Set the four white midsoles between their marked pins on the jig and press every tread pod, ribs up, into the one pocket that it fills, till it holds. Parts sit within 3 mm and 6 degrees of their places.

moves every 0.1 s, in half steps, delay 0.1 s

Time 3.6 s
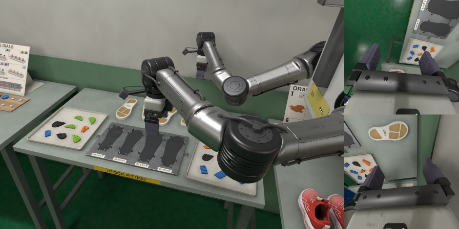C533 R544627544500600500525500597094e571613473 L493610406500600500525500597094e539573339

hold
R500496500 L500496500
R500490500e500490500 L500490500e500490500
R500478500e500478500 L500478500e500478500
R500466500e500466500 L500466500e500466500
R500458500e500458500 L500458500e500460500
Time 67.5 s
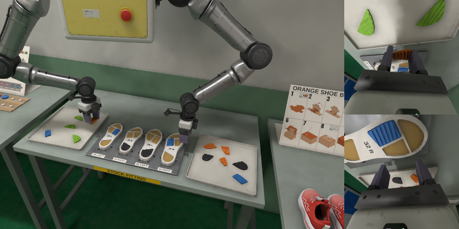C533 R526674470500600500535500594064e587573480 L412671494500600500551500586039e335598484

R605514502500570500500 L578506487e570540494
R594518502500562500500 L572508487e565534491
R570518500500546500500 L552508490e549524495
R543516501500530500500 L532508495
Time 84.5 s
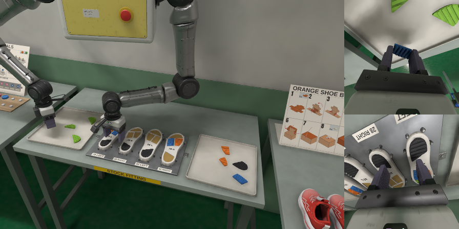C533 R446674465500600500410500543064e520615489 L365672484500600500557500418040e310567503

R636500500500540500500 L599496496500516500500
R633500498500540500500e626450484 L597500497500516500500e556564525
R635500498500542500500e622440484 L597500497500514500500e563566526
R636500500500542500500e617432483 L597500497500514500500e566564525
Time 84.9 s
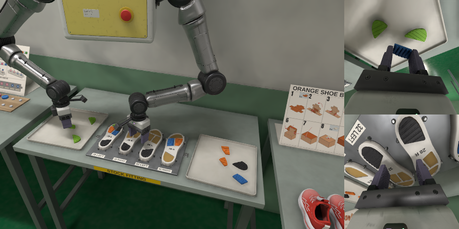C533 R474673465500600500426500567064e547608485 L385671483500600500548500412040e319579507

R633502498500540500500 L598500494500514500500e571564521
R633502498499540498500 L596500495500516500500
R633502499499540498500 L597500497498514501500
R634500500500540500500 L597500497500514500500
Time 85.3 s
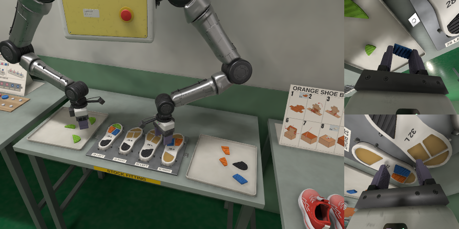C533 R501673465500600500448500586064e570593482 L405671482500600500538500408040e334592512

R633500498500540500500 L597500497500514500500e586548516
R633500498500540500500 L597500497500516500500e589544517
R635502498500540500500 L596502499500516500500e590540514
R636504500502540499500 L597502497499514498500e590536508
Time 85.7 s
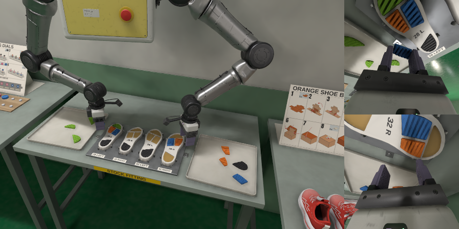C533 R529673465500600500475500597064e586574479 L425671482500600500529500404040e351602515

R633506499500540500500 L596502495499514498500e591530505
R632508499500540500500 L594504496500514500500e592526503
R627512499500538500500 L590506497500514500500e589520500
R614516497500534500500 L582508496500512500500e580514499
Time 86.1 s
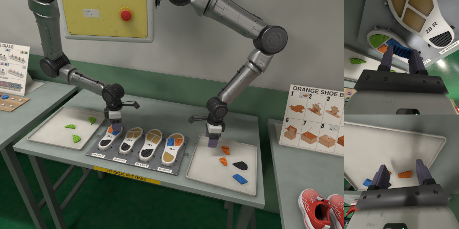C533 R556675465500600500503500600064e594559478 L444672481500600500519500402040e370609516

R580520499500526500500 L559508498500510500500
R549518501500516500500 L536508500
R520512501 L515504499
R506504500499502498500
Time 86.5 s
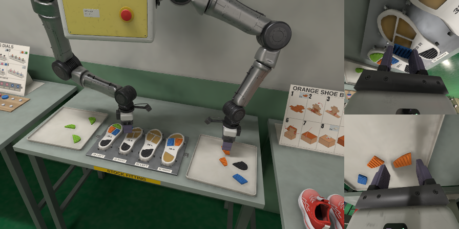C533 R571678465499600500519500598064e596555477 L455673480500600500513500401040e383611515

hold
hold
R500518500 L500518500
R498534501 L500536500
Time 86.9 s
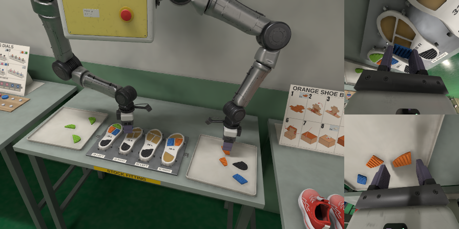C533 R572678465500600500519500598064e596555477 L456673480500600500513500401040e383611515

R496538501 L498536501
R498530501500502500500 L498524501
R502520499 L500514500
R502512499500500500472 L502510499
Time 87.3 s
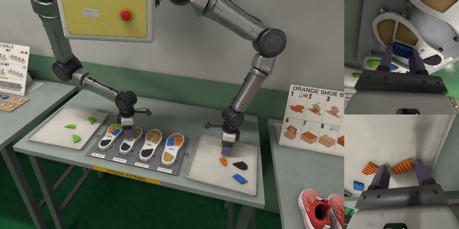C533 R571686465500600500520500598064e593561476 L455680480500600500513500401041e384612514

R502506499 L502512499
L500514500
L498518501
L498520501
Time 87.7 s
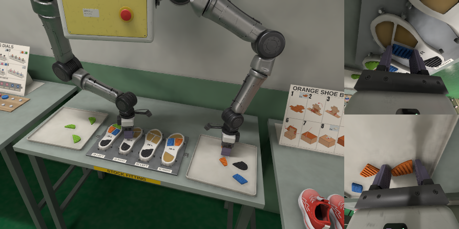C533 R572687465500600500520500598054e592562476 L456681480500600500513500401043e384612513

hold
L500518500501500502510
L500510500501500502508
L500502500
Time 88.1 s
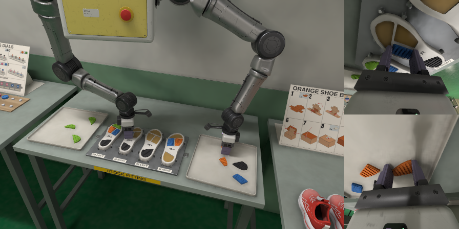C533 R572687465500600500520500598046e592562476 L456681480500600500513500401043e384612513

L500500500
L500500500500500500500
R500500500
hold
hold
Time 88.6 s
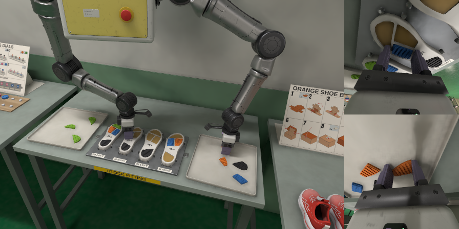C533 R572687465500600500520500598046e592562476 L456681480500600500513500401051e384612513

hold
R500486500 L500486500
R496470501 L497472499500502500500
R485444501500502500500 L489468500500506500500e490494519
R466432506500504500500 L476472498500514500495
R431440510500508500500 L453480498500528500500
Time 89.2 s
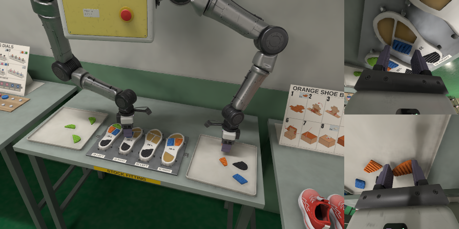C533 R570681465500600500520500598046e595558477 L455677480500600500511500401051e383611515

R397460516501510502500 L430486495500540500500
R369480520501514502500e485538505 L411494494500550500500
R359490521500514500500 L402498495498556501500e438474533
R356498525500516500500 L402500495499558503500e420476508
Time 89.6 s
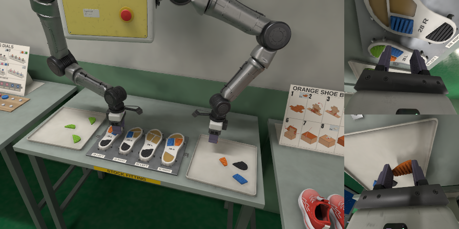C533 R552671467500600500527500596046e595557478 L442673479500600500486500401046e374608521

R354500521500516500500 L402500493501556502500e402478482
R356500520500516500500 L403500490500556500500e397474469
R358500519500514500500 L402504495500556500500e399468467
R358502524500514500500 L403506497500556500500e402464463
